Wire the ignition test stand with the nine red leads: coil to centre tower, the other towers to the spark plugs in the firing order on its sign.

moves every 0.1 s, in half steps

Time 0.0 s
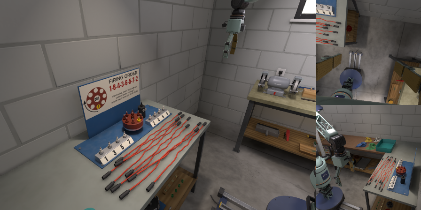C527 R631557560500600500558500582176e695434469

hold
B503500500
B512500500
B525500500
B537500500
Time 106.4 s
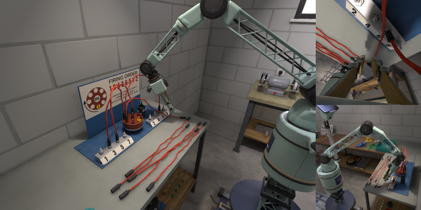C527 R529639505552586498501503600027e566483478

R541530550507500477500
R531526537505502485500
R517514523
hold
hold
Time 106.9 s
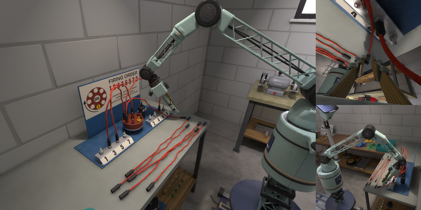C527 R534643511559581499502500600027e562492483

R500500500
hold
hold
hold
R523508499499500503500
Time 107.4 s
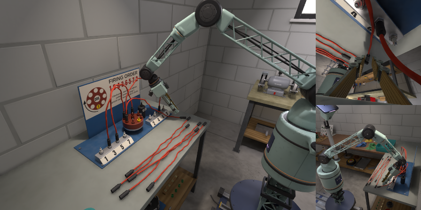C527 R534643512559581499501500600027e562491482

R544518498499500506500
R551524498499502506500
R546528497499502506500
R538528500500500504500
R529526501
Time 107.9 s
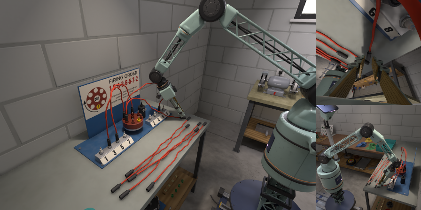C527 R546650511555584500501500600027e566486484

R519526500
R510522501
R504516500
R502510499498500501473
hold
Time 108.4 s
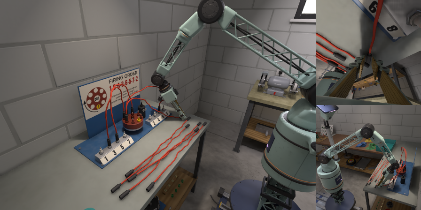C527 R549655511554584499501500600021e566488485

hold
R500502500
hold
hold
hold
hold
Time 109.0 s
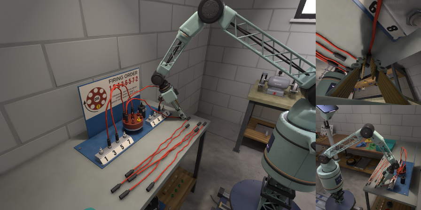C527 R548655511554584499501500600015e566488485

R501478502500502500500
R503450501501502502500
R503424501501508509500
R504414502501514513500
R505406504501522521500
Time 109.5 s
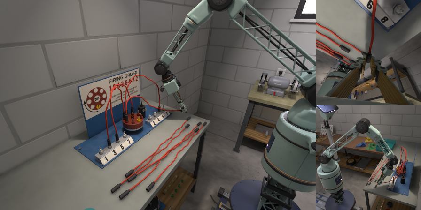C527 R549638511547588497508498600015e575474484

R503402505500528526500
R503404508500530531500
R498408508502528532500
R494410506504526533500
R492412505506526536500
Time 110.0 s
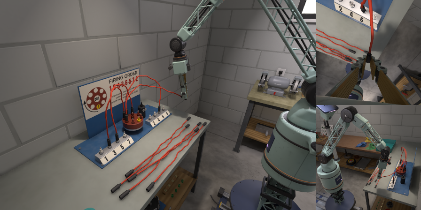C527 R549612513517598492534501594015e603446481

R489412505508526538500
R483412506510526539500
R475412506511526540500
R471416507512526542500
R465420505512524542500
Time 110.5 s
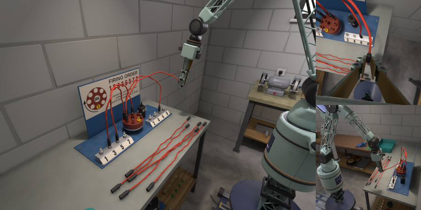C527 R543589515479598504554509583015e631425470

R458424505515524542500
R448430504517524541500
R435436499518522543500
R423462487517520541500
R416506468518516536500
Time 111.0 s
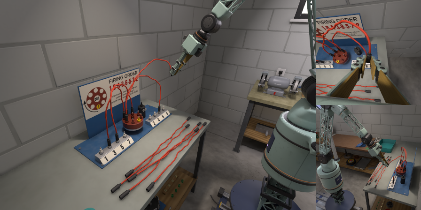C527 R526574514448581525565520573015e643418458

R419550454520508528500
R431578444525502520500
R448592445527494516500
R459594455527492513500
R466590462525492510500
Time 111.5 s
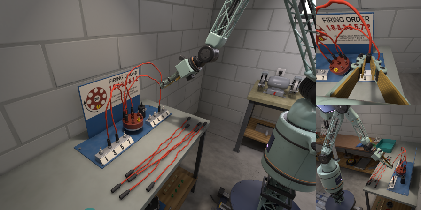C527 R512596502436564542563512577015e614431455

R472586471521492508500
R474584481521494508500
R475582490519494507500
R477582498515496505500
R480580506511498502500
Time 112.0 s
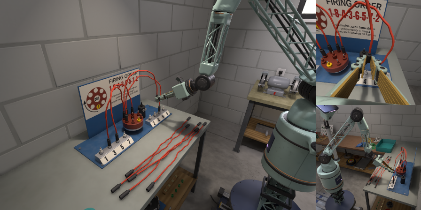C527 R505618499430553548558502581015e584454454

R484574508
R488562508502500499500
R494548506
R497540502
R498528501
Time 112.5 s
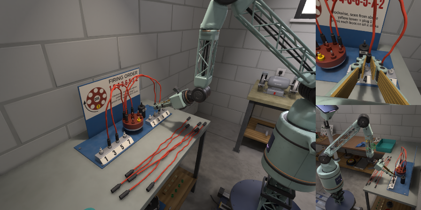C527 R502632500430552549558501581015e570469457

R500520500
hold
R500502500
hold
hold
R500508500503500501500
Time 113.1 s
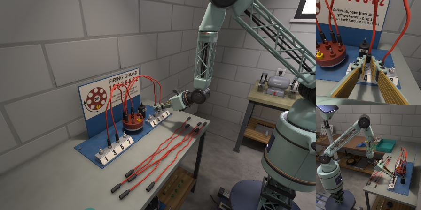C527 R502634500431553549558501581015e568472457

R499518498
R499522498
R500518500501500502500
R500516500
R500516500
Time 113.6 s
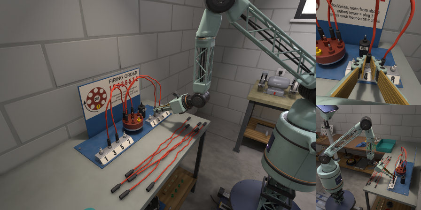C527 R502639500430551550558500581015e564477457

hold
hold
hold
R498514501
R500526500
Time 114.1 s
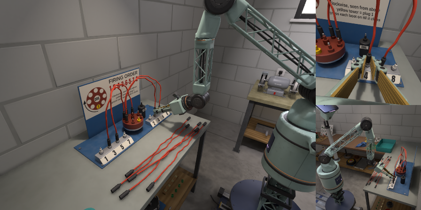C527 R502640500430551550558500581015e563479458

R500532500
R500532500
R500538500
R498538501
R500534500
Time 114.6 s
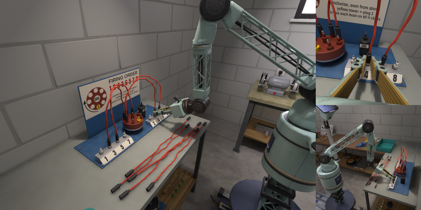C527 R502643500428547551558500581015e559485457

R501530502
R501518502
R500504500
R500498500
R500494500
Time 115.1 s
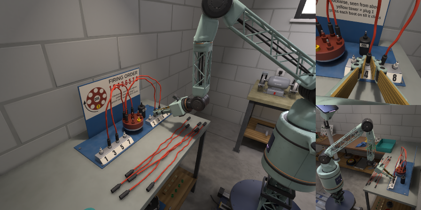C527 R502643500430552550558500581015e562481458

hold
hold
R500500500
R500506500
hold
hold
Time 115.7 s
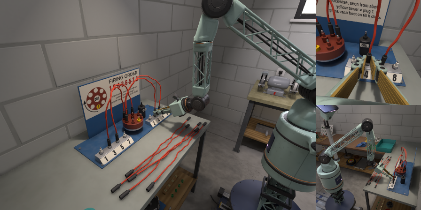C527 R502643500430551550558500581015e561482458

R500500500
hold
hold
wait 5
R500500500500500500511
hold
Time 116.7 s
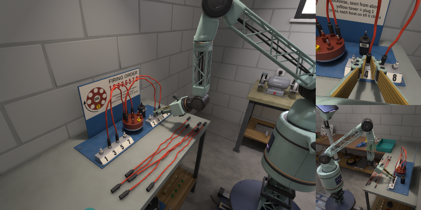C527 R502643500430551550558500581015e562481458

hold
hold
hold
hold
R503498498
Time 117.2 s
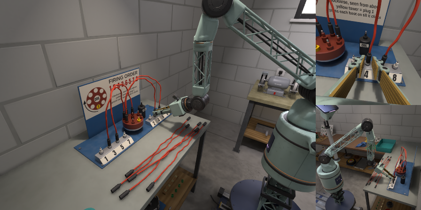C527 R502643500430551550558500581027e562481458

R519484488
R535470477499500498500
R549460473494494490500
R555462475484486479500
R556468481481478470500
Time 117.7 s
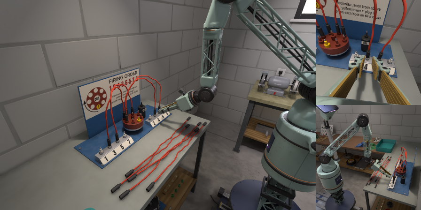C527 R514634494433561542553500585027e571468457

R551480487480474461500
R545490493480470458500
R544494495485466458500
R542500499489466457500
R539504501495466458500
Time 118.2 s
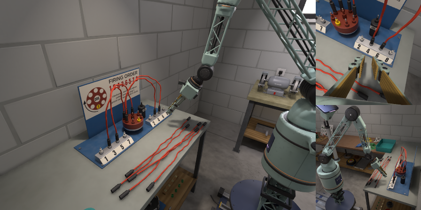C527 R524633492449584519529496596027e594447467

R535506504498466459500
R531508504502464458500
R528510506506466458500
R525510503508466460500
R523510502510466460500
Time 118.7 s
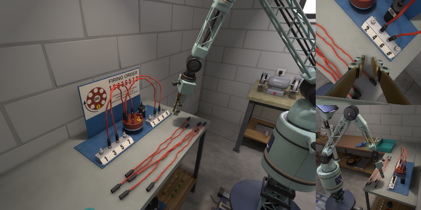C527 R534635493481598510490488599027e597445468

R521508503513468461500
R518510503516470461500
R517512501516468461500
R516512499517468460500
R515512498520470461500
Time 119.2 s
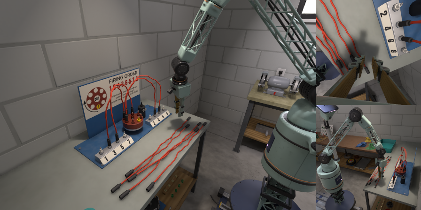C527 R539638493508598520460485590027e587452461

R514512496521470463500
R514512496523470462500
R514512496523472462500
R513514494523472462500
R516516495525472461500
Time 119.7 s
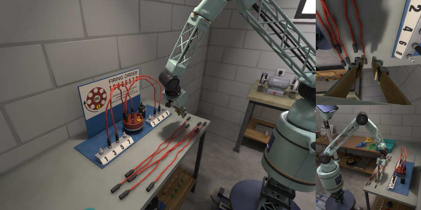C527 R543641493534583545430490571027e572465449

R516518492525474461500
R523522492523476462500
R527522494518482469500
R518516495513490483500
hold
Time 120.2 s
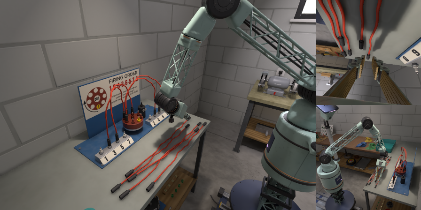C527 R548645491544564563418500557027e559482437

hold
hold
R515506519
R526514538
R532520546
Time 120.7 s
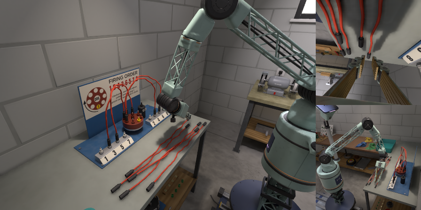C527 R552647497544564563418500558027e558483440

R529522541
R526522538
R518526529500500500500
R512524516
R509522511
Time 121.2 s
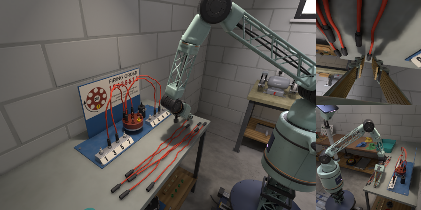C527 R557654504544564562418500558027e556487447

R503514505500500500500
R501510502500500500473
R500504500
hold
hold
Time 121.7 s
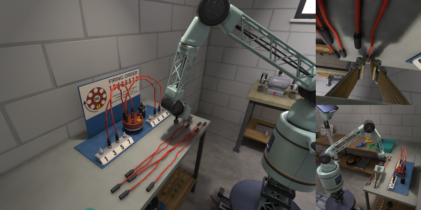C527 R558656505544564563419500558016e555489448

hold
hold
hold
hold
R500476500499500503500
R500450500497504507500
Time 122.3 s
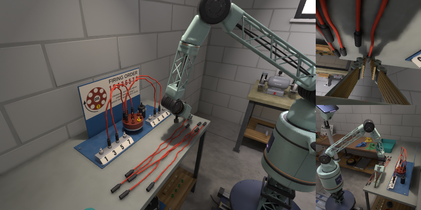C527 R558652505544565563419499558015e556487448

R493426497492512517500
R486420497487520525500
R481424493482528528500
R476438492478532533500
R469452489477532534500
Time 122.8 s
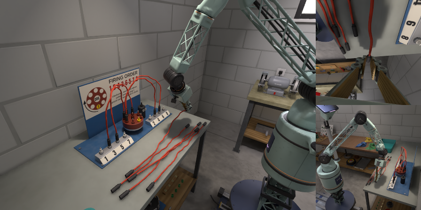C527 R554635503537580547432489573015e576462454

R468460487477532534500
R464468485477532534500
R460472483476532537500
R458478479476532537500
R457480477476532537500
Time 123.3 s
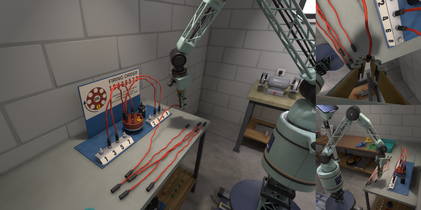C527 R543626498516597518463489592015e592448462

R455482474476532537500
R455480470479532537500
R451480467481534538500
R449482464483534537500
R445482462485534536500
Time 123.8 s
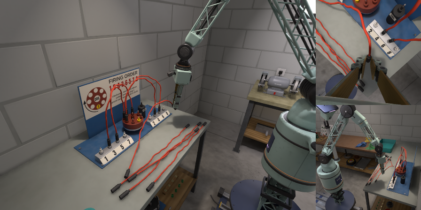C527 R530620489487599503496497600015e603440464

R444482457488532534500
R448482460493528530500
R455486462497524525500
R457488466498522523500
R451486460500524522500
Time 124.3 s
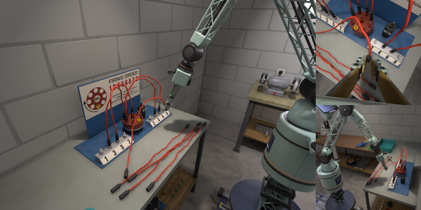C527 R517617478465593505521503598015e606437458

R441482452504528521500
R434480445507528522500
R433482450510528520500
R437482457510526515500
R436488463510526515500
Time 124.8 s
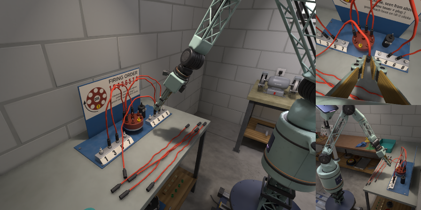C527 R501613466453586522545502589015e601438443

R431498480511530514500
R423506499514536515500
R427520520514538510500
R436528541513538509500
R447526550508532509500
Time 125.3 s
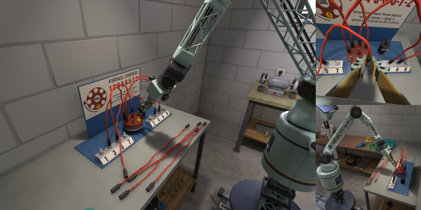C527 R483618470459579545572498570015e585451432

R456522550505522508500
R464514544504512507500
R468510539
R476504529
R482502521499500503500
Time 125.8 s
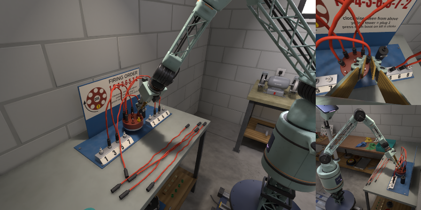C527 R474621480460577550577498563015e576459435

R489500512
hold
hold
hold
hold
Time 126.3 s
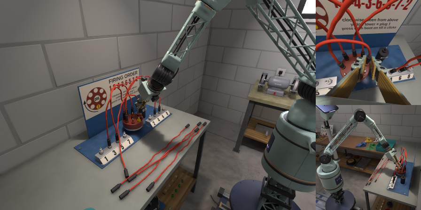C527 R473621481460577550577499563015e576460436

R500508500501500502500
R498514501504500502500
R498520501
R500518500
R500516500
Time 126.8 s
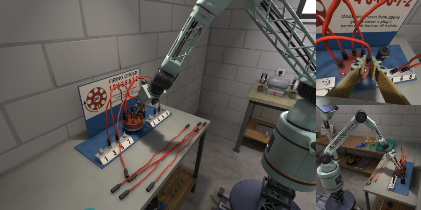C527 R473624481459575552577498563015e573462436

R502514499
R500510500
hold
hold
hold
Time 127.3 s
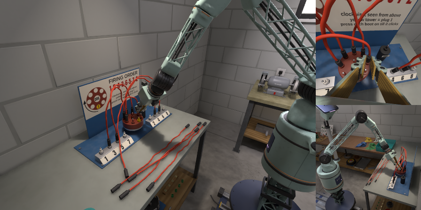C527 R473626481459575551577499563015e572464436

R501514502
R499526503
R499534503
R499536503
R501540502
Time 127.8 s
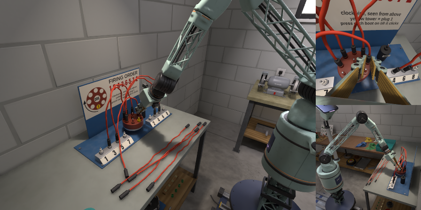C527 R473628481457573553577499563015e571466435

R501542502
R499540503
R499532503
R499518503
R499504503
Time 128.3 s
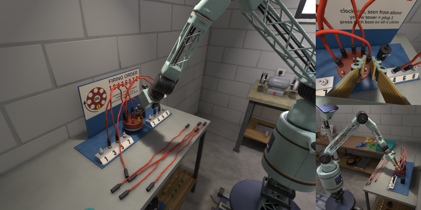C527 R473629481459574553578499563015e570466435

R499498503
R499494503
hold
hold
R501500502
R501506502
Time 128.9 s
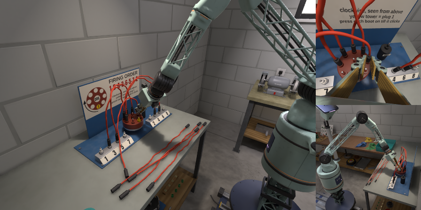C527 R473629481459576551577499563015e571465436

hold
hold
R500500500500500500500
hold
hold
